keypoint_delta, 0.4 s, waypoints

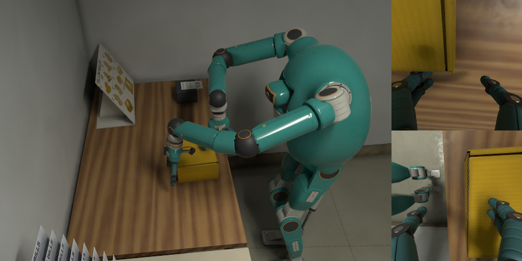R 73 1131 1333, 4 100 0, -99 4 -14, 115, tips 0 -66 146, 12 67 146, -12 66 146. L -128 1166 1200, -14 99 -1, 10 0 -99, 90, tips 0 54 146, 12 -53 146, -12 -53 147. Base. Camera 1238, -2 62 78, 100 3 0

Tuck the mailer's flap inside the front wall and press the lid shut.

R500509500497498500506500501t500500500i500499501m500498500 L500501500500500496500500505t500500500i500500500m500500500 B500500500
